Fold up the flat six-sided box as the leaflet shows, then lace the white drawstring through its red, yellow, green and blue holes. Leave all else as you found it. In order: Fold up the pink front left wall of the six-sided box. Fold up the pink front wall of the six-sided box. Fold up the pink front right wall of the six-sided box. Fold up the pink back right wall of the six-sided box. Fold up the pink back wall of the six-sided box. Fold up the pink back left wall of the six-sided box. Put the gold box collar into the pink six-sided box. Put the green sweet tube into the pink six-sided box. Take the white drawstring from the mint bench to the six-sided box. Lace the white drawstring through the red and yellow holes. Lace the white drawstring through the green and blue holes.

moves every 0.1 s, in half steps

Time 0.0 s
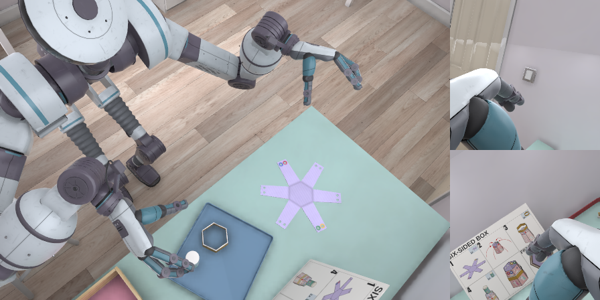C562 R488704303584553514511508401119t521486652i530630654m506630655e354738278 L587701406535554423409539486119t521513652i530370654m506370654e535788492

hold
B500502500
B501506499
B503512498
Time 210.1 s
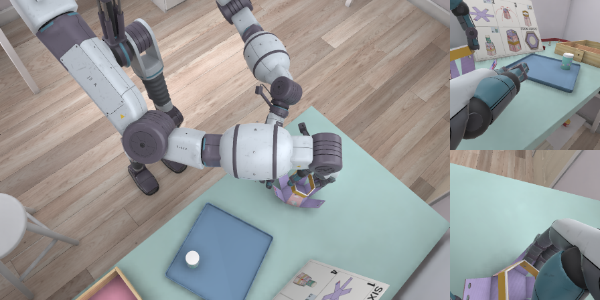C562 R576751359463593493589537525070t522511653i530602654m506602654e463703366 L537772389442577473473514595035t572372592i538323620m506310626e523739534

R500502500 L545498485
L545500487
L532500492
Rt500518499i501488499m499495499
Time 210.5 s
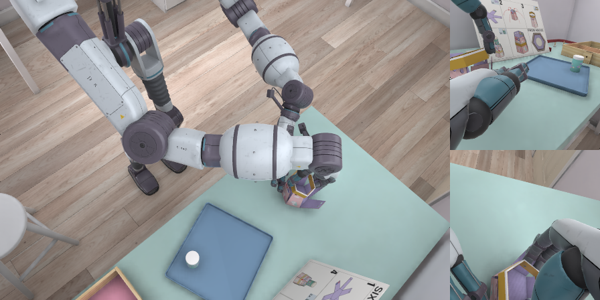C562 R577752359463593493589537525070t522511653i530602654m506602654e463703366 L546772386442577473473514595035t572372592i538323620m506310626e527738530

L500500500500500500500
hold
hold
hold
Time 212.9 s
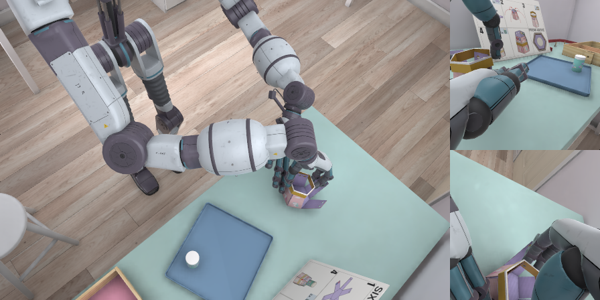C562 R575753360486596476596519522070t521512653i530602654m505602654e447714363 L547772385442577473473514595035t572372592i538323620m506311626e528738529

R492500498514498471500
R496500500509500481500
hold
R502500500
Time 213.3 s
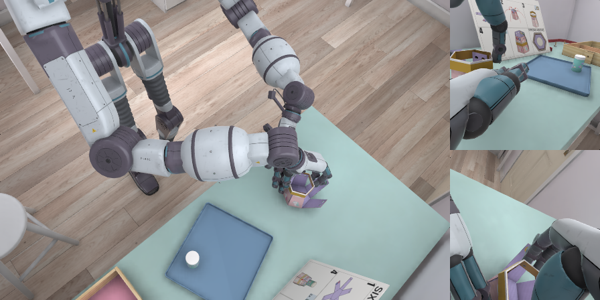C562 R574752360500598483597504523070t521512653i530602654m505602654e439719363 L547772385442577473473514595035t572372592i538323620m506311626e528738529

hold
hold
L498500500
hold
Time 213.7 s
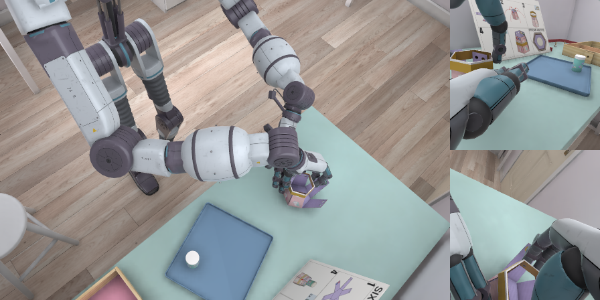C562 R574753359499599483597505523070t521512653i530602654m505602654e439719363 L547772385442577473473514595035t572372592i538323620m506310626e528738529

L498500500
hold
hold
R502500498 L483494513502496508500
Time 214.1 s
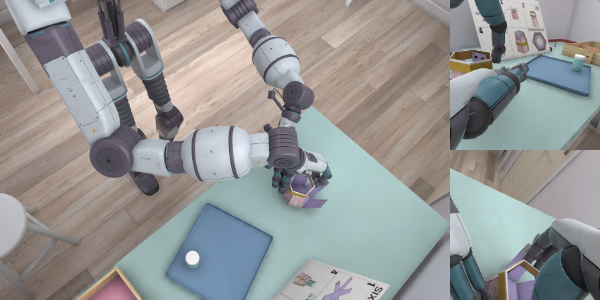C562 R574753360499599483597505523070t521512653i530602654m505602654e439719363 L546772385442577473473514595035t572372592i538323620m506310626e528738529

L467488526505492514500e476506530
R504498498 L472484534505490518500e476504535
L488482539505488522500
R504498498 L507478548508486528500
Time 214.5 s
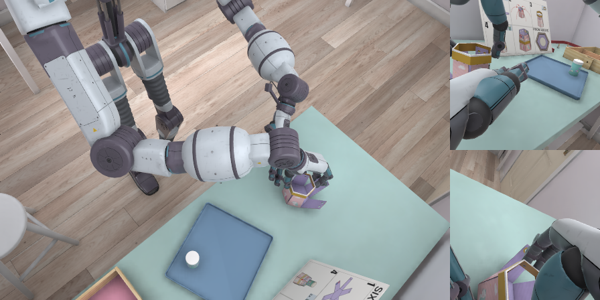C562 R575752359499599483597505523070t522512653i530602654m505602654e440719363 L541769392435570471465506593035t572372592i538323620m506310626e523738536

L519478555508484530500
L527474552508484532500
L527474544508484532500
R500500500 L534472528510484531500
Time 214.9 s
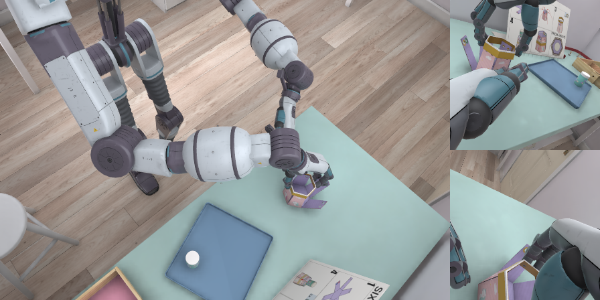C562 R575752359499599483597505523070t522512653i530602654m505602654e440719363 L545764401426558467455494589035t572372592i538323620m506310626e523736546

L539474514510484531500
L550474499508484532500
L558476493508484530500
L563474486510484529500
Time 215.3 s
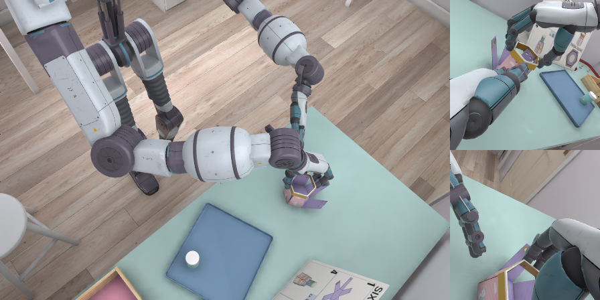C562 R575753359499599483597505523070t522512653i530602654m505602654e440719363 L556757403418540459448475581035t572372592i538323620m506310626e526734544

L565472480510484529500
L568474472508482530500
L572476466508482530500
L576478459510484529500
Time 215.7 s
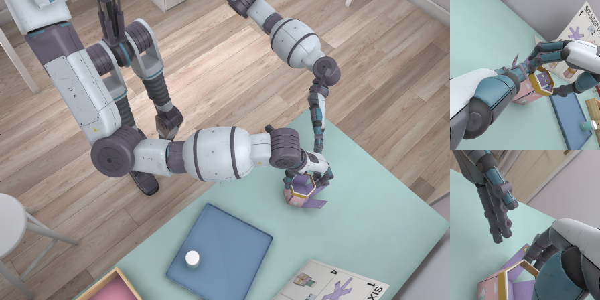C562 R575752359499598483597505523070t522512653i530602654m505602654e440719363 L570750397416524451446457572035t572372592i538323620m506310626e533733536

L577478455510484527500
L570478458510484527500
R498500500500500498500 L556478461510486527500
R496498502497500490500 L536478460510488529500
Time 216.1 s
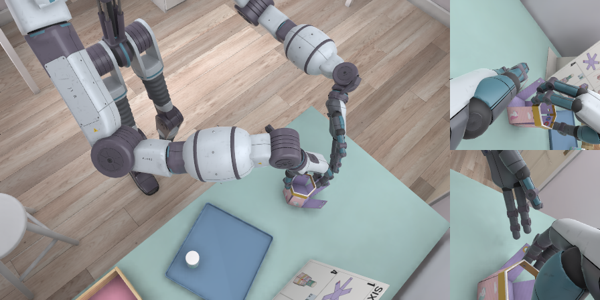C562 R575752359500598483597504523070t522512653i530602654m505602654e440719363 L585745388418509444450441563035t572372592i538323620m506310626e541730524

R494496502495500482500 L517478455510488531500
R490498501495500478500 L509478443512488531500
R490496501492500474500 L506478432512488531500
R492498502492498472500 L507480423512488531500
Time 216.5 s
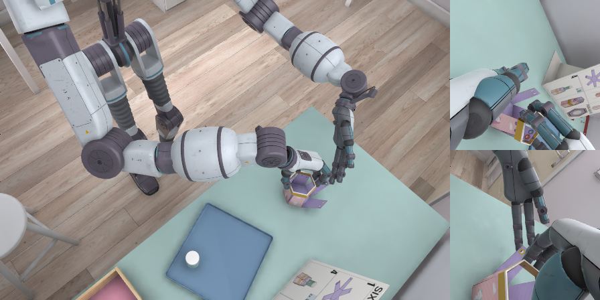C562 R575752359512597479597493523070t522512653i530602654m505602654e431724364 L588740378422496438460427556035t572372592i538323620m506310626e545729513

R490500503492498472500i499488499m501494500 L505484420514488533500
R492498500492500474500 L505484418514488531500
R492498502495500478500 L503488422512488527500
R496500502497500486500 L505492442509492519500
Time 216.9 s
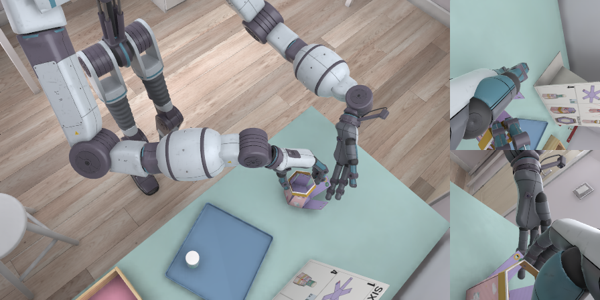C562 R574751359530592474594476524070t522512653i530602654m506602655e421730367 L590736360429484431475414545035t572372592i538323620m506310626e547727498

R498500500498500494500 L502494462507494512500
L499496482
R500500502 L490500497
L478500505
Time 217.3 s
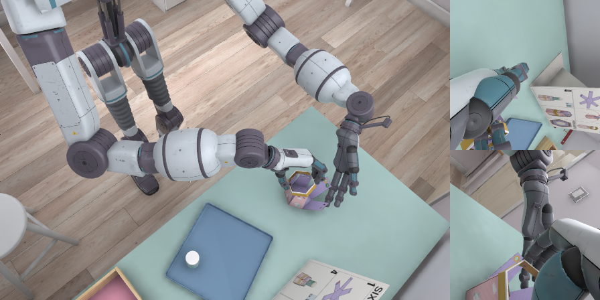C562 R573751359534590473593472525070t522512653i530602654m506602655e420731368 L589735353433481428480411541035t572372592i538323620m506310626e547726494

L470496508500500500500
L464494508
L461494510
L455496513
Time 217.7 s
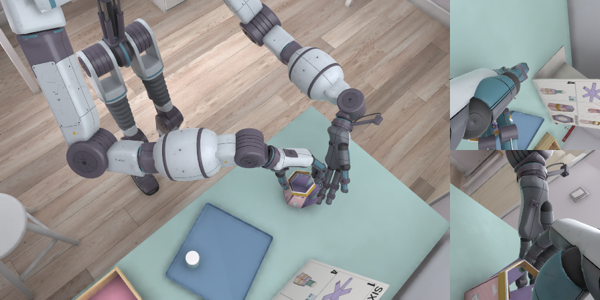C562 R573751359534590473593472525070t522511653i530602654m506602655e420731368 L582734355433481428480411541035t572372592i538323620m506310626e544729499

L457494513
L472496508
hold
hold
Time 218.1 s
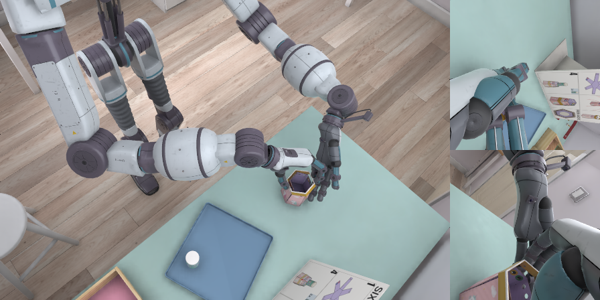C562 R573750359534590473593472525070t522511653i530602654m506602655e420731368 L576733357433482428480411541036t572372592i538323620m507310625e542731503

hold
Lm498501501
R502500500500500498500
R502502504494500500500
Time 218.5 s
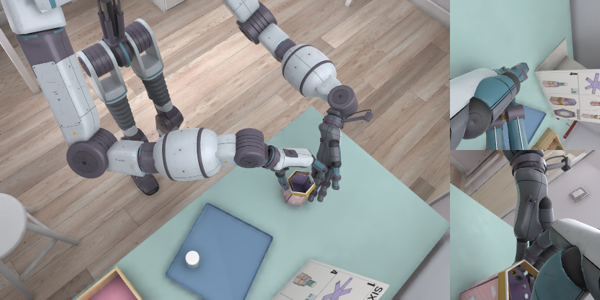C562 R573751359535590473593472525070t522511653i530602654m506602655e420731368 L576733357433482428480411541036t572372592i538323620m507310625e542731503

R503504510482500505500 L500502500m498502502
R505506512476500505500
R507506510476500505500 L500504500m498501502
R504508506482500505500 L500504500
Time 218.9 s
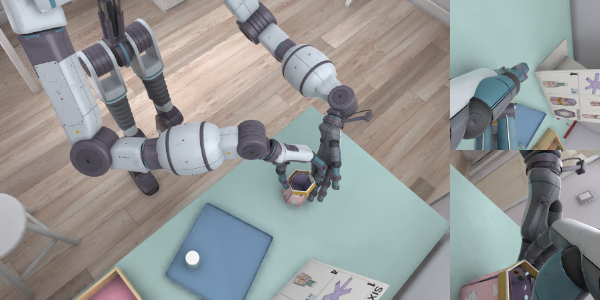C562 R574751361531586461594479528070t522511653i530602654m506602655e422732370 L576734357433482428480411542035t572372592i538323620m507311626e542731503

L500504500m497501501
R504504494498502504500 L500506498
R503504488501502510500 L500506498
R505502486503502514500 L500508500
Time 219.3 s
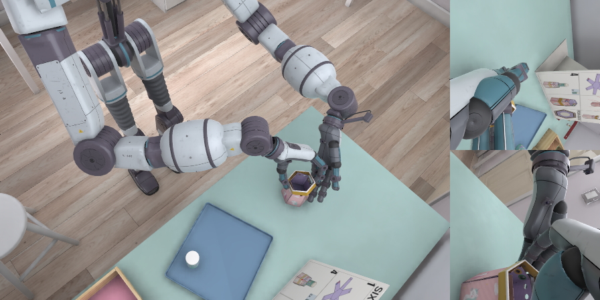C562 R574752360527586457595485528070t522511653i530602654m506602655e424731369 L576734356433482428480411542035t572372592i538323620m507312627e542731503

R505502490505504514500 L502510500m496499499
R506500494507504516500 L502510500
R506500494511504515500 L500508500m496499499
R508498492515504517500 L500508500m497500499
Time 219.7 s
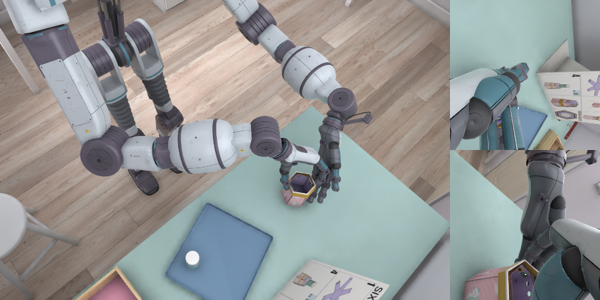C562 R575752359516591462596494526070t522511653i530602654m506602655e431727368 L577736356433481428480412542035t572372592i538323620m506311626e541732502

R506500492521504517500 L502508500
R508498494525502519500
R508500494527502518500 L502502500m498500500
R506498496523502515500 Lm499501501
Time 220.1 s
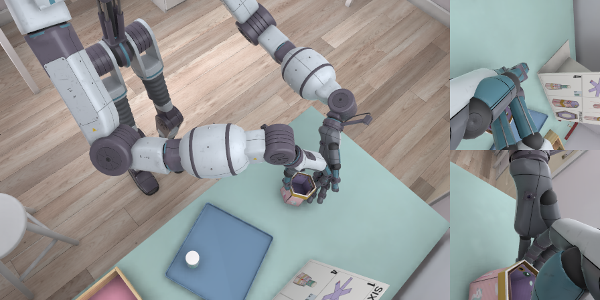C562 R575753358503597477597503524071t522511653i530602654m506602655e439722366 L577737356433481428480411542035t572372592i538323620m504311625e541732502

R502500500 Lm500499500
Lt501500500m502499500
hold
Lt499499500
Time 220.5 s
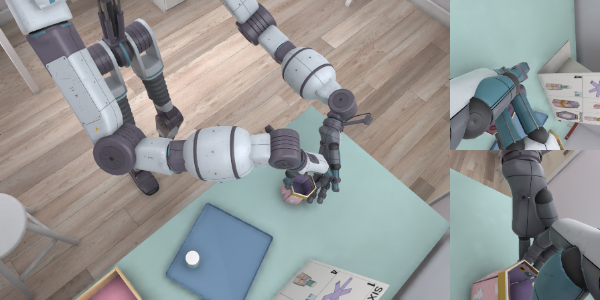C562 R575753358500598483597504523071t522511653i530602654m506602655e441721366 L577737356433481428480411541036t573372592i538323620m506310625e541732502

Lt499499500
Rt500518499m500495499
L502500498t499500500
hold
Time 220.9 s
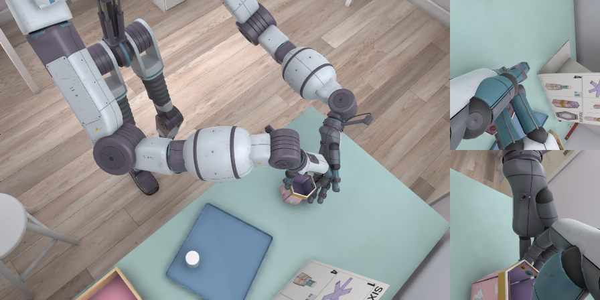C562 R576753358500598482597504523071t522510653i530602654m506602655e441721366 L578737356433481428480411541035t573372591i538323620m506310626e541732502

Lt499500501
hold
hold
R498500500 L514502505t499500500
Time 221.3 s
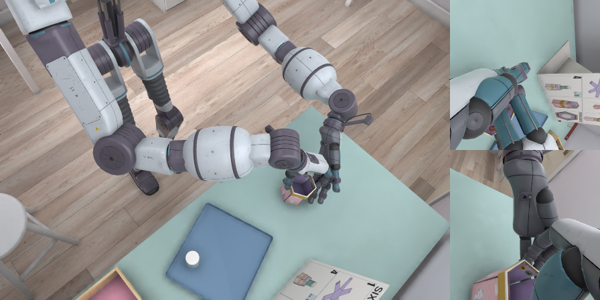C562 R576753358500598482597504523072t522510653i530602654m506602655e441721366 L578737356433481428480411541036t574372592i538323620m506310626e541731502

R498500502 L529502510t500500499
R498502502 L535500514t499500500
R498502502 L531500516
R496502500 L525500521
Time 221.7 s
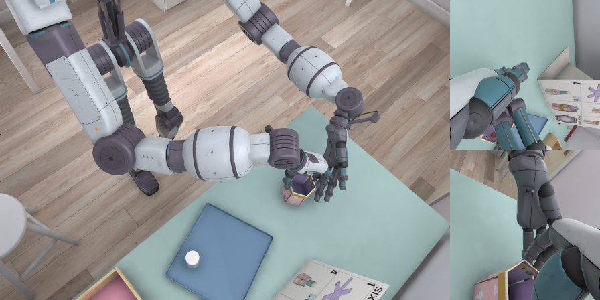C562 R575753359500598482597504523072t522510653i530602654m506602655e440721366 L584737359433481428481411541036t573372592i538323620m506310626e544730501

R496504500 L519498523
R498506502 L516498527498500496500
R500508502 L512498529498502494500
R500510502 L508496532495504490500
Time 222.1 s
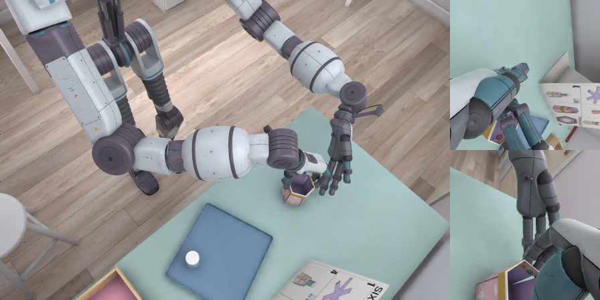C562 R575754359500598482597504523072t522510653i530602654m506602655e440722366 L587737364432482429479412542036t572372592i538323620m506310626e545729505

R500510500 L506492534495504488500
R500510500 L502490538493506484500
R500510500 L500488540491508483500
R500510502 L497490544491508481500
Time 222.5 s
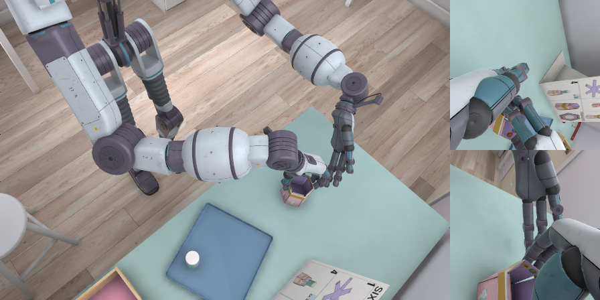C562 R575756359500598483597504523072t522510653i530602654m506602655e440722367 L588735372428487432471417547036t572372592i538323620m506310626e545729512

R500510502 L497490546491508479500
R500510500 L495490548490510475500
R498510500 L495490550490510473500
R498510500 L493490553490510471500
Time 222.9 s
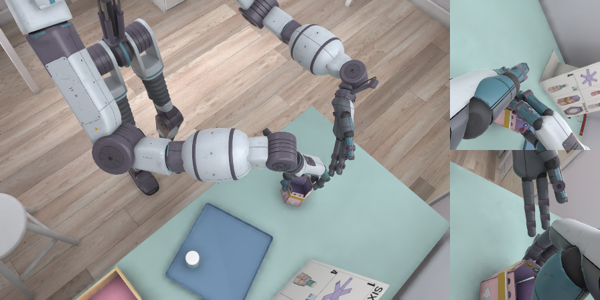C562 R575758359500598483597504523072t522510653i530602654m506602655e439723367 L587733383422496437459427555036t572372592i538323620m506310626e544728521

R500510500 L493492551490510473500
L496496532493508482500
hold
hold
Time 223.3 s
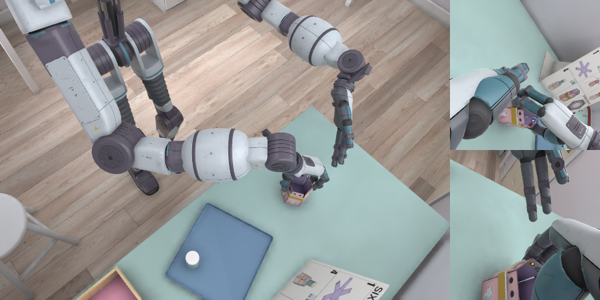C562 R575759359500598482597504523072t522510653i530602654m506602655e439723368 L585732390419505441452436560036t572372592i538323620m506310626e543728527

hold
hold
R500500500
R500504500
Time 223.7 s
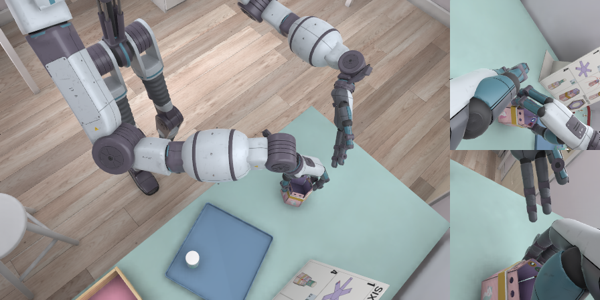C562 R575759359500598482597504523072t522510653i530602654m506602655e439723368 L585732390419504441453436560036t572372592i538323620m506310626e543728527

R500508500
R500512500
R500510500
R500510500
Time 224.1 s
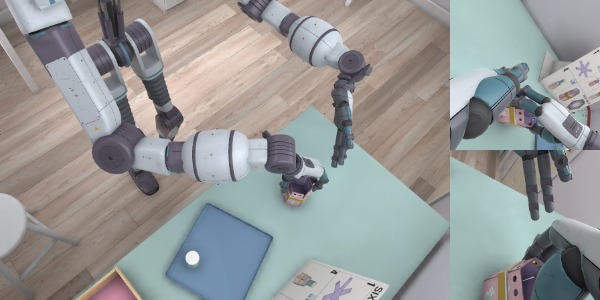C562 R575761359500598483597504523072t522510653i530602654m506602655e439723368 L585733390419504441453436560036t572372592i538323620m506310626e543728527

R500510500
R500510500t500519499i501489500
R500510500
R500510500
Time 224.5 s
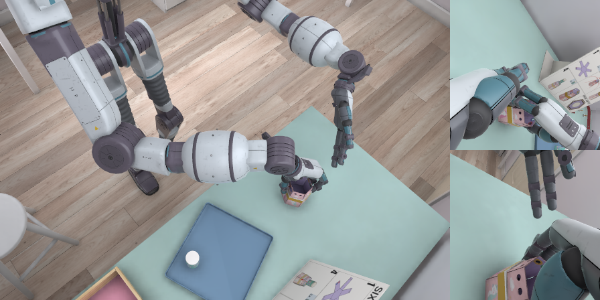C562 R575763359500598482597504523072t521510653i531602655m506603655e439724369 L585732390419504441453436560036t572372592i538323620m506310626e543728527

R500510500
R500506500
hold
hold
hold
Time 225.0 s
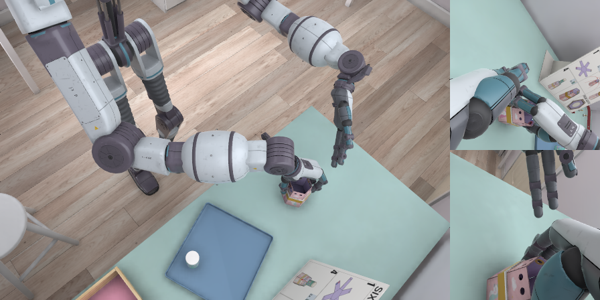C562 R575764359500598482597504523072t521510653i531602655m506603655e439724369 L585733390419504441453436560036t572372592i538323620m506310626e543728527

R496504498502494502500 L512482527
R492504494502486502500 L523466553
R485504491500478500500 L532462560500500492500i500500499
R481504491500474500500 L527470550501502486500
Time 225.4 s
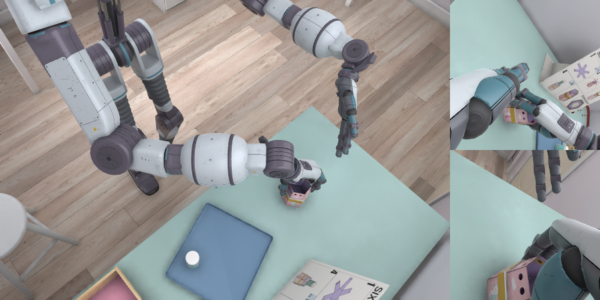C562 R573764359501598483595504532072t521511653i531602655m506603655e438723367 L589728399419506441451437560035t572372592i538323620m506310626e545725533

R479504489500472500500 L518478529503506476500
R479504487500470502500 L509484512506508468500
R479504485502470502500 L504490504506508464500
R481504487502472502500 L504490506506508464500
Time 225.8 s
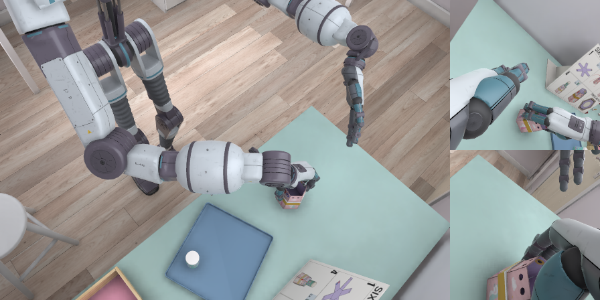C562 R569764356505598483586504551072t521511653i531602655m506603655e435721362 L592725403420526445441447561035t572372592i538323619m506310626e549720538

R483504491502476502500 L504492506504508464500
R488504493500482502500t502519499i499488499m499493499 L506490506504506466500
L502496502503504480500
L500498500
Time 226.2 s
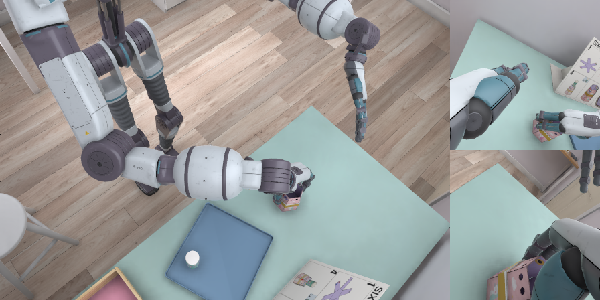C562 R567764355507598484578505562072t521511653i530602655m505603655e435719360 L593724405426545450433459562035t572372592i538323619m506310626e551716541

hold
L500500498500500500500
Rt501514499i500491499m500495499 L500498500500500496500
R498504500500498500500t500505500i500497500m500498500 L502496502503502484500
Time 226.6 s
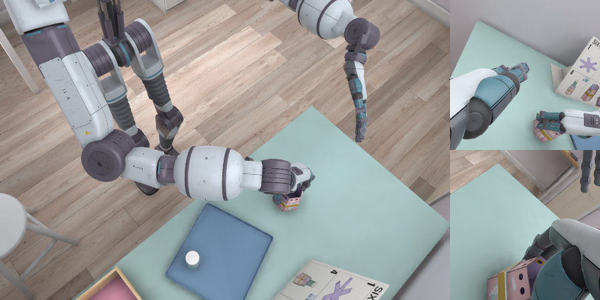C562 R567764355507598484578505562072t521510653i530602655m505603654e435719360 L593724405427546450433460562035t572372592i538323619m506310626e551716541

R496502498t500499500i500501500m500501500 L502494502504504474500
L500496502503504480500
Rt500499500i500501500m500501500
Ri500501500m500501500 L502500500500500498500
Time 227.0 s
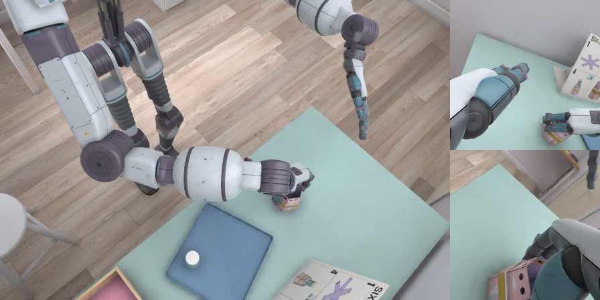C562 R566764355507598484578505563075t521508653i530604655m505604655e434719360 L593724405432556452429468563035t572372592i538323619m506310626e553714543

Rt500497500i500503500m500503500
Rt500494500i500507500m500508500 L500500500
Rt500491500i500510500m500510500
Rt500491500i500511500m500511500
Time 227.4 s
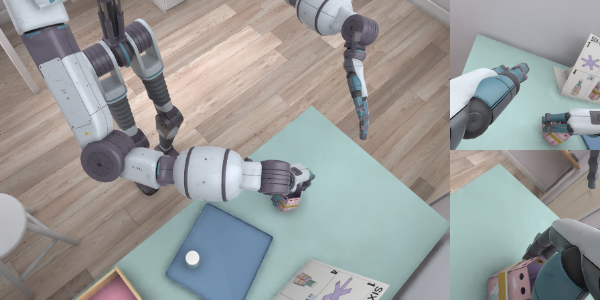C562 R567764355507598484578505563088t521503653i530611655m505612655e434719360 L593724405433556452429468563035t572372592i538323619m506310626e553714543

Rt500492500i500509500m501509500
Rt500496500
R500494502 L500500500502500498500
R500468502 L502498502503504484500
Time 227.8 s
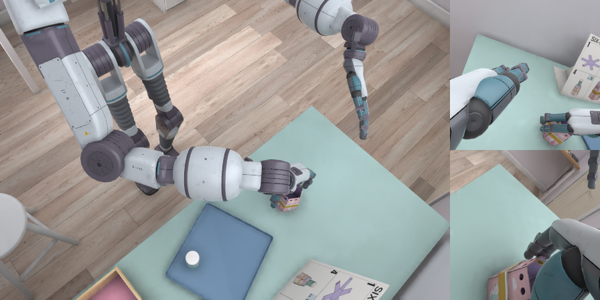C562 R567764355507598484578505563105t521495653i530620655m506620655e434719360 L593724405433557453429468563035t572372592i538323619m506310626e553714543

R500438500 L502494504504506470500
R500420500 L502492504504506464500
R498416500 L500494506506506464500
R494416496 L500496506506508464500
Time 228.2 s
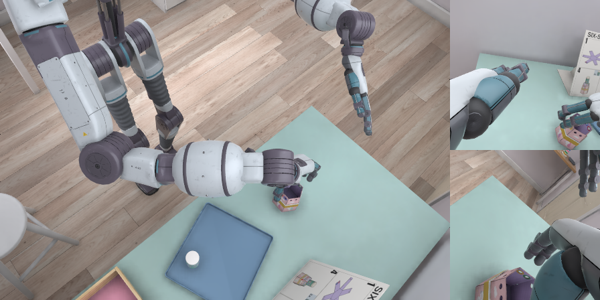C562 R566748355507598484578505563105t521495653i530620655m506620655e435715356 L594723406447573457426484565035t572372592i538323619m506310626e554710546

R485424489502504500500t500501500i500499500m500499500 L500496504506508464500
R469450478504518500500t500504501 L500496504506506464500
R452478467506530500500t500507501i500497500m500498500 L500496502506506464500
R439498458506534500500t500501500i500501500m499500500 L498496504506508464500
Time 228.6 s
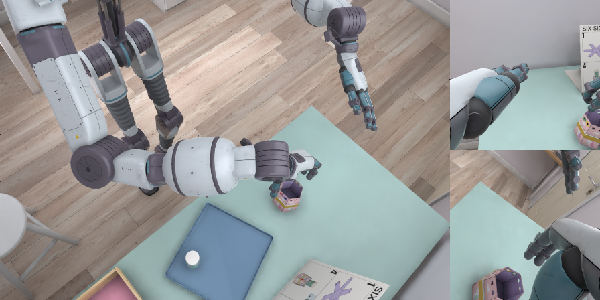C562 R560737351506599485585503553100t521499654i530619655m506619655e430714352 L596723407467587463427501568035t572372592i538323619m506310626e555707550

R435504452504536498500t500502500i500499500m500499500 L500494504504508464500
R433508452504536500500t500497499 L500494504504506464500
R433508452504536500500t500502500i500498500m500499500 L498498504506506464500
R435506452504536500500t500499500i500500499m500499500 L500498504506508464500
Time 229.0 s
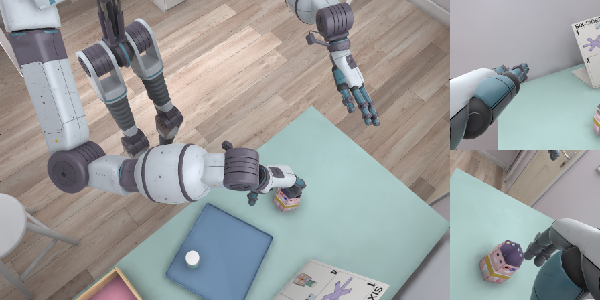C562 R546738341503599488596501529099t521499653i530618655m506619655e414718351 L596722408490594467433518572035t572372592i538323619m506310626e555705553

R433508452504536500500t500501500i500501500 L500500504506508466500
R433508452504534500500t500505500i500498500m500498500 L500498504504506470500
R433508452504534498500t500499500i500498500m500499500 L498498504504504474500
R433508452504536498500t500503500i500495500m500498500 L498500504505504476500
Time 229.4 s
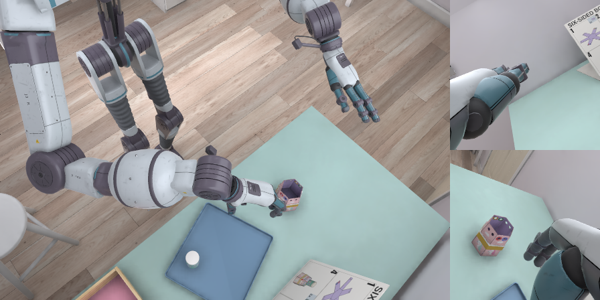C562 R531740330502600491600499503094t521502654i530616655m506617655e399722352 L597721409511595471442530576035t572372592i538323619m506310626e554705556

R433508452504536500500t500498500i500499500 L500502502503504480500
R433506452504536500500 L500500500501502488500
R433506452504536500500t500499500m500499500
R433508452504536500500
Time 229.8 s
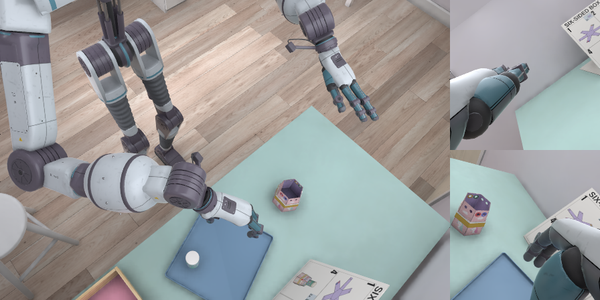C562 R517741320501600494597498475094t521501654i530615655m506616655e387724354 L598721410520594471447535577035t572372592i538323619m506310626e553705556

R433508452504536500500i500499500m500498500
R433508452504536500500t500501500m500499500
R433508452502534500500t500506500i500496500m500498500
R433508452502534500500t500501500i500499500m500499500
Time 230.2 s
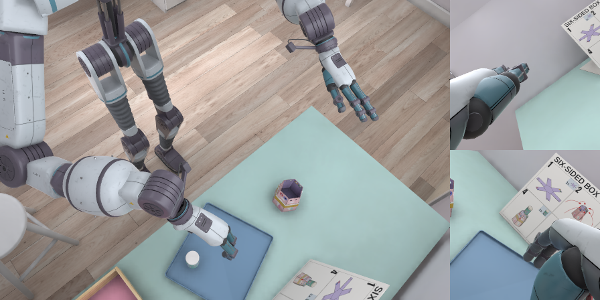C562 R504742311501600497588498453093t521501654i530614655m506615655e376725356 L598721410519594471447535577035t572372592i538323619m506310626e553705556

R437506454504534500500t500502500i500498500m500498500
R446506461504530500500t500499500i500501500m500499500
R458504470502522502500
R479504485500512502500
